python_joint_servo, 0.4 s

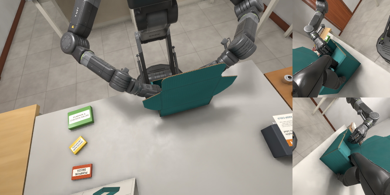R joints 43 40 -57 91 86 -52 -69, 473 -110 824, 28 11 -95, -6 99 10, 5, tips 15 38 124, 21 57 124, 4 58 124, -12 59 121, -27 60 109. L joints 36 37 -43 95 79 -68 -70, 448 119 843, 24 -9 -97, 16 99 -5, 3, tips 14 -36 124, 19 -56 125, 5 -53 125, -13 -51 121, -27 -52 109. Torso joints 333. Base. Camera 797 -138 1467, -49 -2 -87, 18 98 -12
right.servo_j([0.747, 0.695, -0.997, 1.580, 1.493, -0.907, -1.206])
right.gripper.move(0.005)
right.move_thumb(0.015, 0.038, 0.124)
right.move_index(0.021, 0.057, 0.124)
right.move_middle(0.004, 0.058, 0.124)
right.move_ring(-0.012, 0.059, 0.121)
right.move_little(-0.027, 0.060, 0.109)
left.servo_j([0.623, 0.641, -0.750, 1.665, 1.385, -1.191, -1.224])
left.gripper.move(0.003)
left.move_thumb(0.014, -0.036, 0.124)
left.move_index(0.019, -0.056, 0.125)
left.move_middle(0.005, -0.053, 0.125)
left.move_ring(-0.013, -0.051, 0.121)
left.move_little(-0.027, -0.052, 0.109)
torso.move(0.333)
base.move(0.000, 0.000, 0.000)

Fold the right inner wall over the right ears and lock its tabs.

right.servo_j([0.647, 0.762, -1.002, 1.755, 1.210, -0.690, -1.145])
right.gripper.move(0.000)
right.move_thumb(0.015, 0.047, 0.121)
right.move_index(0.020, 0.053, 0.123)
right.move_middle(0.004, 0.056, 0.123)
right.move_ring(-0.012, 0.057, 0.121)
right.move_little(-0.027, 0.059, 0.109)
left.servo_j([0.624, 0.639, -0.751, 1.662, 1.388, -1.191, -1.227])
left.gripper.move(0.000)
left.move_thumb(0.013, -0.065, 0.111)
left.move_index(0.020, -0.040, 0.118)
left.move_middle(0.005, -0.043, 0.119)
left.move_ring(-0.013, -0.050, 0.121)
left.move_little(-0.028, -0.052, 0.109)
